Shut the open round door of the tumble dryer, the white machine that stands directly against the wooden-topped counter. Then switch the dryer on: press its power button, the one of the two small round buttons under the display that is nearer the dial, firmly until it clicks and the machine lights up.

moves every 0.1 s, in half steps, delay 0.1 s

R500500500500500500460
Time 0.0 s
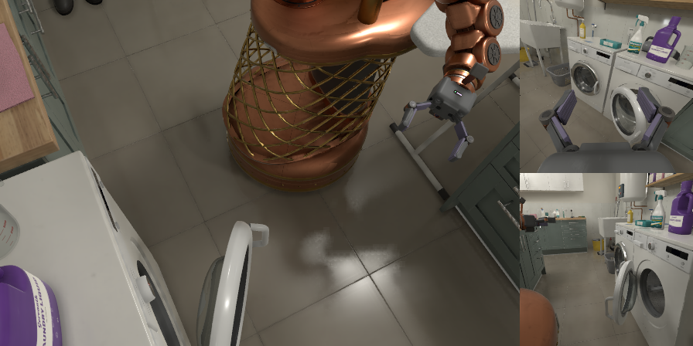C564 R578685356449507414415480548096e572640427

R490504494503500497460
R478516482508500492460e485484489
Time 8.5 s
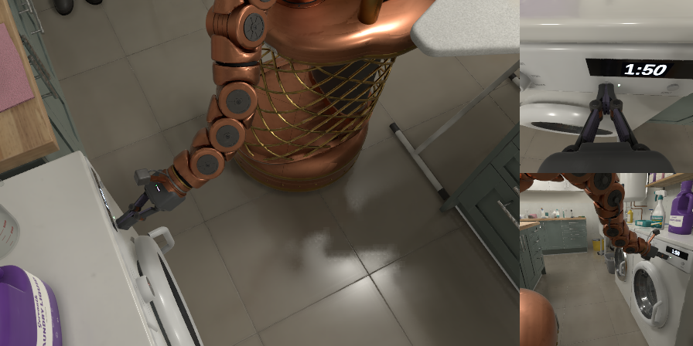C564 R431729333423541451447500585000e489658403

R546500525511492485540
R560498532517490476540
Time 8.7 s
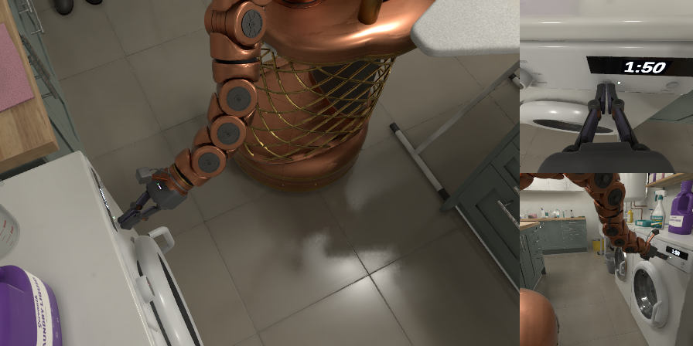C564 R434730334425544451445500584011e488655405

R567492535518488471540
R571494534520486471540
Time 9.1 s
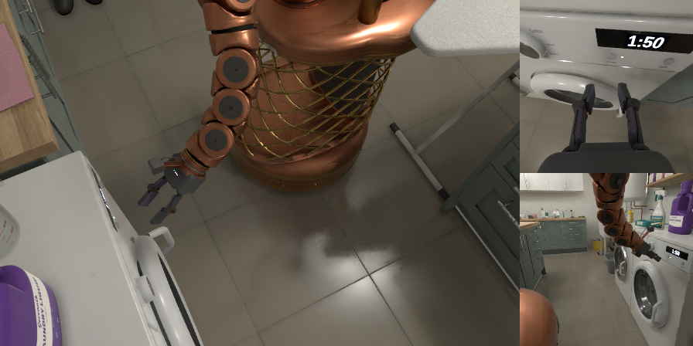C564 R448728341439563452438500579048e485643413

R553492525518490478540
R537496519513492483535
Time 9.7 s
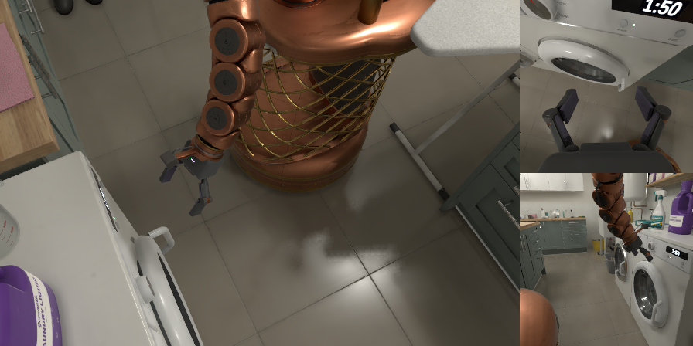C564 R458727346452576456433500574096e485636416

hold
hold
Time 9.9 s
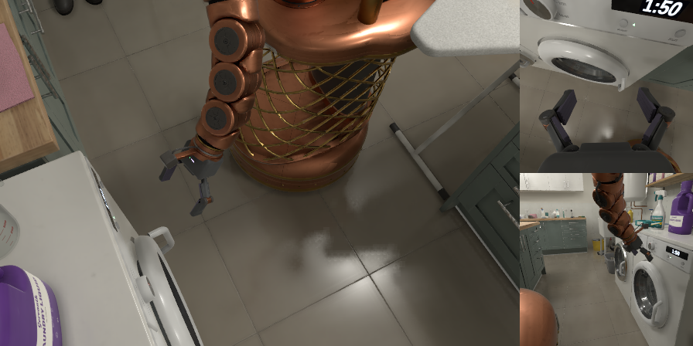C564 R458727346452576456433500574096e485636416

hold
hold
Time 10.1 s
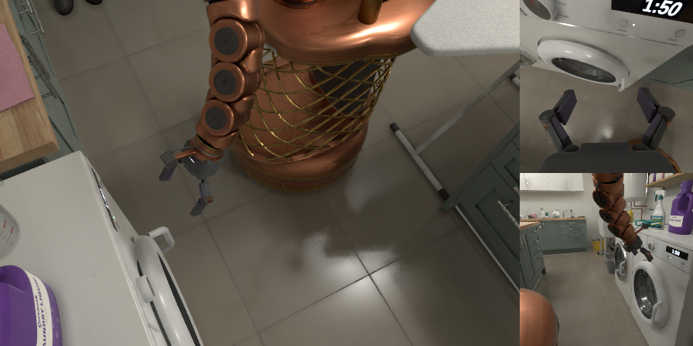C564 R458727346452576456433500574096e485636416

hold
hold
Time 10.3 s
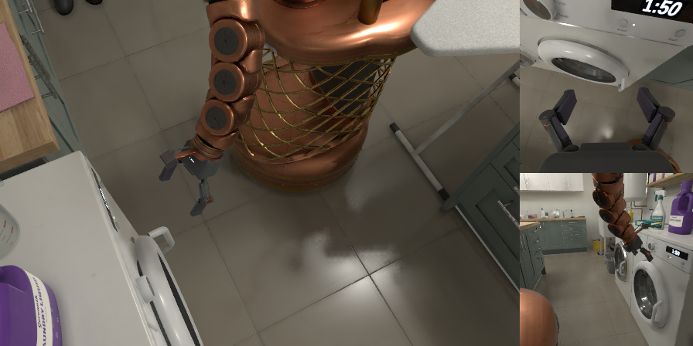C564 R458727346452576456433500574096e485636416

hold
hold
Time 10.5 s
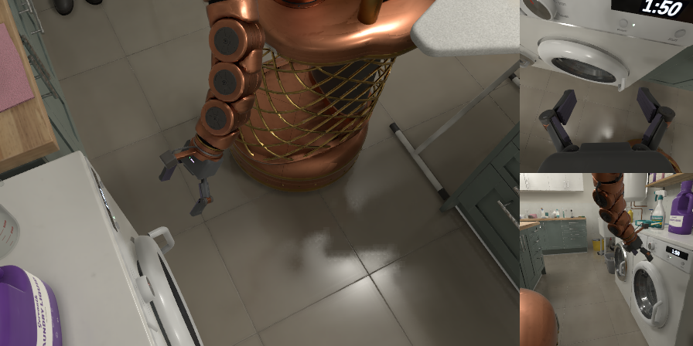C564 R458727346452576456433500574096e485636416

done
